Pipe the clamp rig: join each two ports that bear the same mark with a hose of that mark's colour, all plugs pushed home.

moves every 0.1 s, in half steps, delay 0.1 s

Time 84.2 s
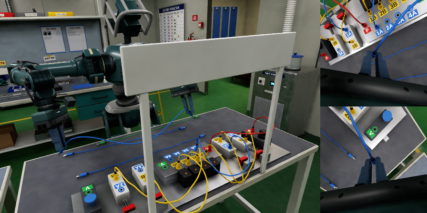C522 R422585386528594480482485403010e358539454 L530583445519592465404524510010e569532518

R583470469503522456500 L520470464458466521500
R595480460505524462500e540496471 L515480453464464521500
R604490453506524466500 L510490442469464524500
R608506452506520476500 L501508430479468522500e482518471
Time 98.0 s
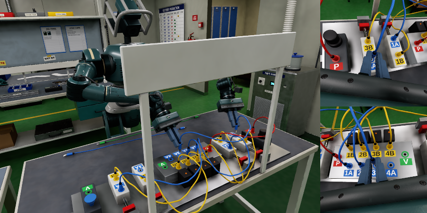C522 R513610419542571443420499440010e418553438 L581608452508570429401500488010e586547561

hold
hold
R498506500 L500506500
R498514500 L500512500
R500520500 L500520500
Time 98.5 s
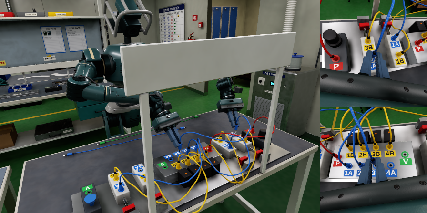C522 R513612419542571443420499440010e418554438 L581610452508570429401500488010e586548561

R500524500 L500524500
R500524500 L498524500
R500522500 L498520500
R500512500 L500512500
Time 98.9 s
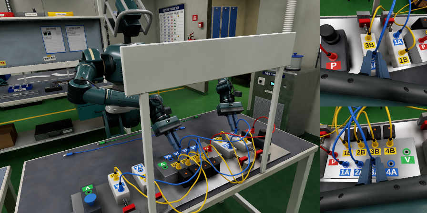C522 R513616419542571443420499440010e419557438 L581614452508570429401500488010e586550560

hold
hold
R500506500 L500506500500500500500
R498514500 L498514500
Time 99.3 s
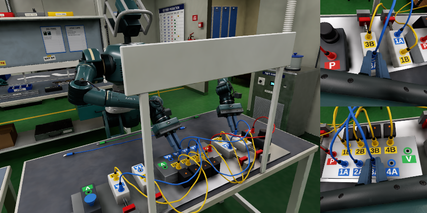C522 R513617419542570443420499440010e419557438 L581615452508570429401500488010e586550560

R498522500 L498522500
R498524500 L498524500
R498526500 L498524500
R498530500502502501500 L498528500
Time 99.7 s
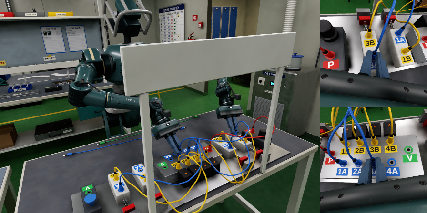C522 R513619419543569442420500440010e419559439 L581617452509569428401500488010e586552560

R499528502 L499528502
R499534502 L499534502
R499540502 L499538502
L499540502
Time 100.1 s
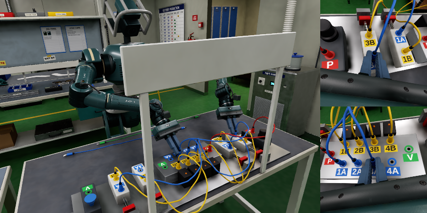C522 R513619419543567440419500441010e419560439 L581617452509567426401500488010e586552560

hold
hold
R499520502 L499522502
R497504503508498508513 L499506502509500504513
R497500503 L499502502
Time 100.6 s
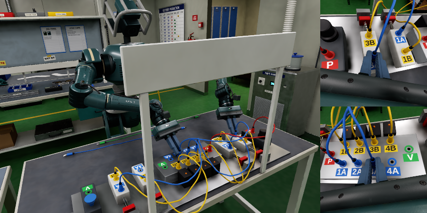C522 R513619419543569442419500441013e418560439 L581617452508568427401500488010e586552561

R498496500
hold
R500498500
R497494505 L500494506
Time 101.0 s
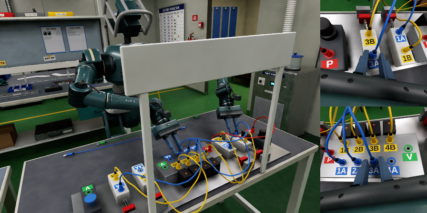C522 R512619419542570443420499441023e418559439 L581617452508570429401499488023e586552560

R493486512 L498486515
R483472523500498502500 L497472528501502498500
R477460531501496506500e482468492 L496460540507504496500
R465448542504490516500e483452492 L493448553515508492500
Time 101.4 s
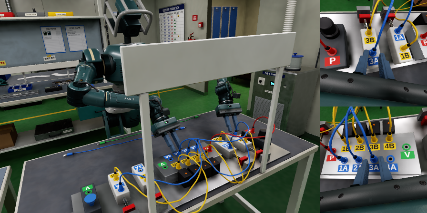C522 R510614423542571443420499440023e416555438 L580613456508570429401500489023e586549566

R455448551506486523507e482442492 L489446563520514489507
R441460554508478533500e474448494 L478462569529520484500
R429482553510474541500e472454497 L467482574536524481500e498486515
R417502554512470547500 L459502576542528479500
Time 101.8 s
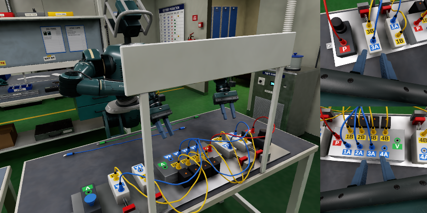C522 R498604435532582453432486428030e410544436 L576603472508583444401513504030e586544575

R410516554513468550500 L456516577546530476500
R406518553513466552500 L456518577546530476500
R406520553513466552500 L456518577546530476500
R404520553511466553500e492480502 L456518579546530476500e502482467
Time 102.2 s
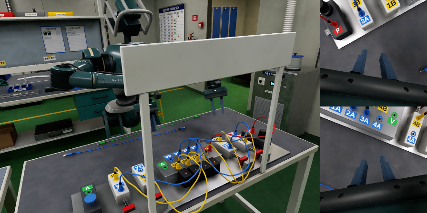C522 R481607445513593465456474414030e405540436 L568606486513594467407523527030e586543573

R404518551511466553500e500482502 L456518577547530474500
R405520549513466552500e507490502 L457520577547530474500
R409522548513468552500 L459524574546530476500
R411530547513468552500 L462530571546530476500
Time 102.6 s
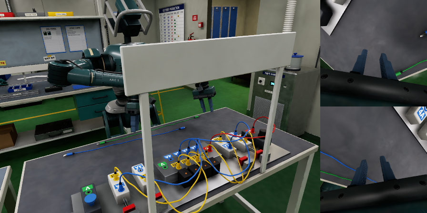C522 R461611455485595473489471405030e406537437 L558610503527596495420525555030e586540563

R414534544513466550500 L464532569546528476500
R416536542513466550500 L463534567546528476500
R419534539511468551500 L465534565546530476500
R423534538510470549500 L466532562544528477500
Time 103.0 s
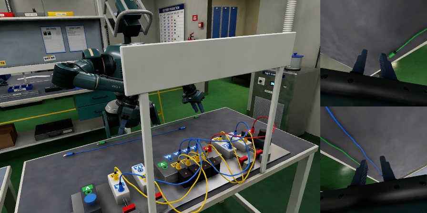C522 R441619466455585474526484405030e413542437 L550618519548586520441514580030e583543544

R430530534509472545500 L469530555540526480500e463538402
R447522526508478533500 L475522541529520484500
R465514517506484523500 L485514529520512489500
R482508511 L493508514509506496500
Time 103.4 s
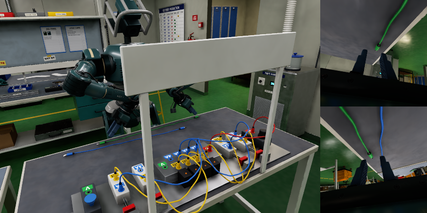C522 R429624472439573469544499410030e420549438 L545623529562573530455501589030e576551528

hold
hold
hold
L500500500
R500502498500500500491 L500502502500500500491
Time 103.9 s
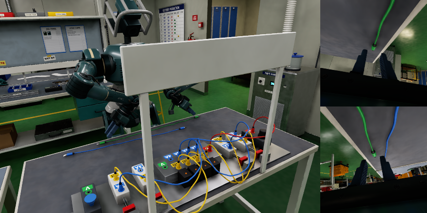C522 R428624472438572469545500411030e420549438 L544623529562572530456500590030e576551527

R492506494 L507506504502500500500
R483512490 L517512508
R476520487500500502500e485500498 L524520513
R471526485 L528524514
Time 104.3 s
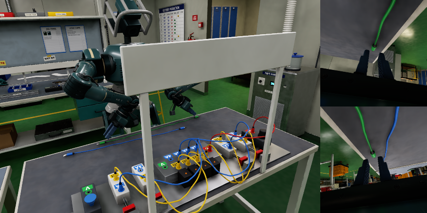C522 R424627470438572469545500411021e418550437 L548626531562572531456500590021e578552530

R478528487 L523526511
R488526493 L512526505
R495520497 L505522503
R498514499 L502514500
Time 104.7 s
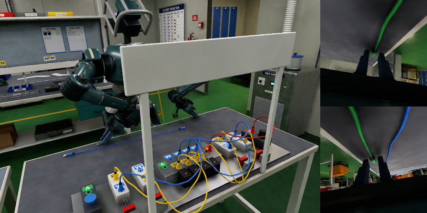C522 R422632469438572469545500411021e415552437 L551631532562572531456500590021e579554533

R500508500 L500508500
hold
R500508500502500500479 L498506500502500501479
hold
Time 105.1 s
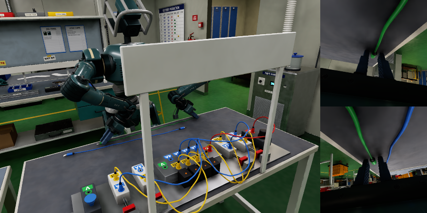C522 R422632469437571469545501411021e416552437 L551631532563571531456500590019e578554532

L499506502
hold
hold
hold
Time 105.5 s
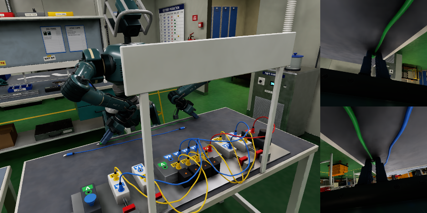C522 R422632468437571469545500411010e416552437 L551631531563571530456501590010e578554532

R499496502501500496500 L498496507501498504500
R499480502500502494500 L495482505497496505500
R500454498498506492500 L495458497493494504500
R499436490497508488500 L493442487489490505500
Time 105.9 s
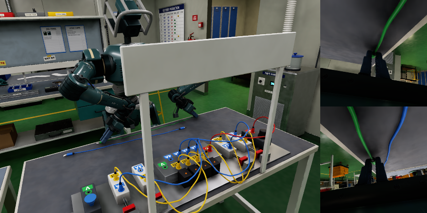C522 R422628469439574470543499410010e413548437 L550627532561573530454501589010e580551535

R493428473497512478500 L483434467479484507500
R486426452497518470500 L472432445472480511500
R476428430495524462500 L458430422463474516500e498448499
R471430417495526456500 L452430407457470517500
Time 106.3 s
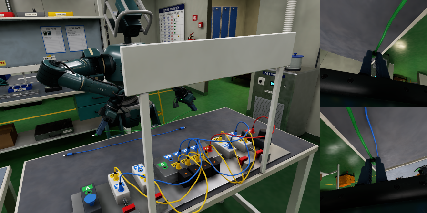C522 R419612459453584474530488405010e386533440 L545613521550584522441514580010e581541538

R469430409494528452500 L449430397455468518500
R470432406492528452500 L449432395455468519500
R474438405492530452500 L450436391453466520500
R478442403492530452500 L453442386452466520500
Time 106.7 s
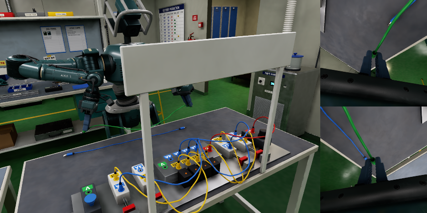C522 R413596437484596477499477403010e351535461 L532596496533595500419528552010e579534534

R485450399492530451500 L455450379452466520500
R489456398494530450500 L456456375452468520500e479486464
R490458395494530450500 L458458372450468521500e476488463
R492458395492530451500 L460460372450466521500e476494461
